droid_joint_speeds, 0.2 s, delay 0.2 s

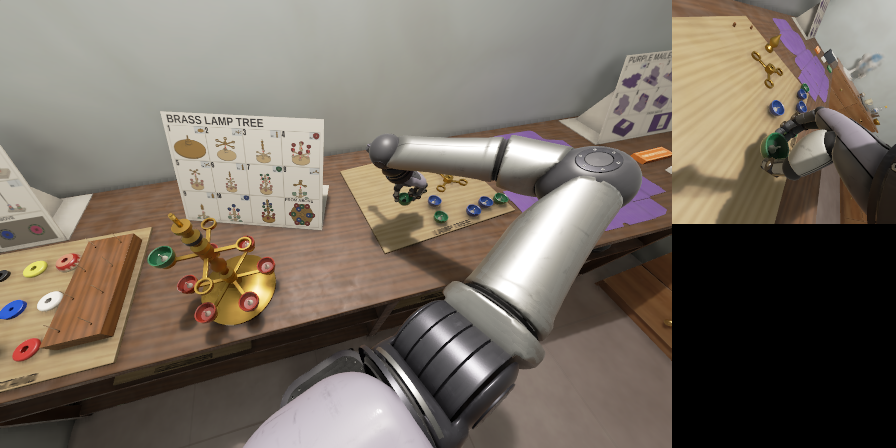R joints 160 69 9 111 -102 -97 135, 382 -428 93, 0 0 -100, -30 -95 0, 33, tips 13 15 105, 20 60 105, 5 61 105, -8 34 50. Torso joints 694. Base. Head -31 54. Camera 113 -40 557, 51 -30 -81, -51 -86 0

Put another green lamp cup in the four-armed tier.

[-0.12, -0.40, 0.51, 0.33, 0.54, -0.10, 0.29, 0.77, 0.000, 0.000, 0.000, 0.000, 0.000, 0.000, 0.000, 0.000, 0.000, 0.000, 0.000, 0.000, 0.001, 0.000, 0.000, 0.00, 0.00, 0.00]
